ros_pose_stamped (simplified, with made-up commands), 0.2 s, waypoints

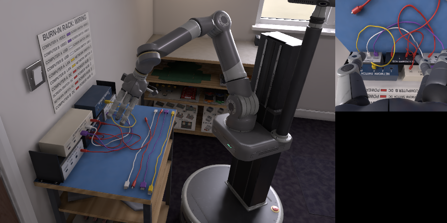R 573 -174 134, 34 -23 -91, 57 82 1, 139, tips 0 -83 177, 30 125 157, 0 79 179, -30 121 160. Base. Camera 811 855 756, -34 -78 -52, -92 38 3
pose: {position: {x: 0.5730, y: -0.1742, z: 0.1339}, orientation: {x: 0.291, y: 0.933, z: -0.060, w: 0.201}}
gripper: {position: 0.1388}
thumb: {thumb_x: 0.0000, thumb_y: -0.0830, thumb_z: 0.1767}
index: {index_x: 0.0303, index_y: 0.1248, index_z: 0.1570}
middle: {middle_x: 0.0000, middle_y: 0.0792, middle_z: 0.1786}
ring: {ring_x: -0.0303, ring_y: 0.1212, ring_z: 0.1602}
base: {forward: 0.0000, left: 0.0000, turn_left: 0.000}

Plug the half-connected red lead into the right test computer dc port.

pose: {position: {x: 0.5640, y: -0.1806, z: 0.1316}, orientation: {x: 0.333, y: 0.923, z: -0.063, w: 0.184}}
gripper: {position: 0.1225}
thumb: {thumb_x: 0.0000, thumb_y: -0.0750, thumb_z: 0.1757}
index: {index_x: 0.0303, index_y: 0.1245, index_z: 0.1568}
middle: {middle_x: 0.0000, middle_y: 0.0682, middle_z: 0.1776}
ring: {ring_x: -0.0303, ring_y: 0.1242, ring_z: 0.1573}
base: {forward: 0.0002, left: 0.0000, turn_left: 0.000}
